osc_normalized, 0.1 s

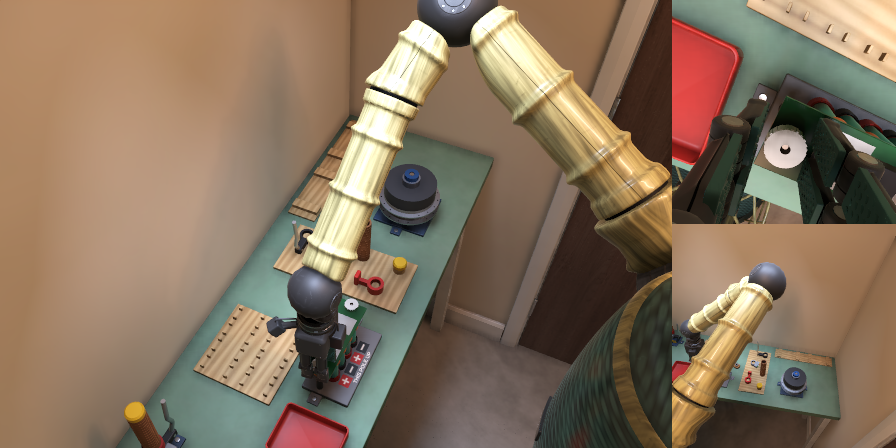R 580 -44 111, -1 0 -100, 17 -98 0, 33. Base. Camera 280 463 1195, 30 -58 -76, -89 -45 0

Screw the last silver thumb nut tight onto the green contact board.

[0.002, -0.003, 0.001, 0.000, 0.000, 0.000, 0.67, 0.000, 0.000, 0.000]
